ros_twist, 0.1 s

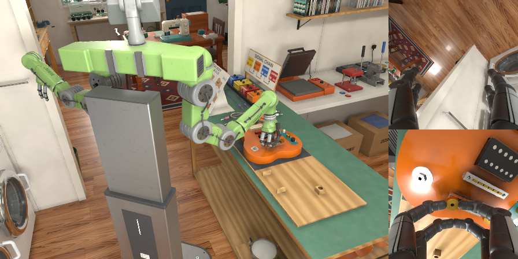R 411 -466 81, -6 -13 -99, 91 -42 0, 18, tips 19 -18 131, 18 16 130, -18 6 130, -18 -6 130. L 332 792 304, 49 23 -84, -87 19 -45, 126, tips 18 74 147, 18 -74 147, -18 -74 147, -18 74 147. Base. Camera -885 -552 966, 79 31 -52, 33 -94 -5

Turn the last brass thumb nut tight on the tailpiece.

right_twist: {linear: {x: -0.014, y: 0.010, z: -0.002}, angular: {x: -0.01, y: 0.00, z: -0.81}}
right_gripper: {position: 0.003}
right_thumb: {thumb_x: 0.000, thumb_y: 0.000, thumb_z: 0.000}
right_index: {index_x: 0.000, index_y: 0.000, index_z: 0.000}
right_middle: {middle_x: 0.000, middle_y: 0.000, middle_z: 0.000}
right_ring: {ring_x: 0.000, ring_y: 0.000, ring_z: 0.000}
left_twist: {linear: {x: 0.000, y: 0.000, z: 0.000}, angular: {x: 0.00, y: 0.00, z: 0.00}}
left_gripper: {position: 0.126}
left_thumb: {thumb_x: 0.000, thumb_y: 0.000, thumb_z: 0.000}
left_index: {index_x: 0.000, index_y: 0.000, index_z: 0.000}
left_middle: {middle_x: 0.000, middle_y: 0.000, middle_z: 0.000}
left_ring: {ring_x: 0.000, ring_y: 0.000, ring_z: 0.000}
cmd_vel: {linear: {x: 0.000, y: 0.000}, angular: {z: 0.00}}
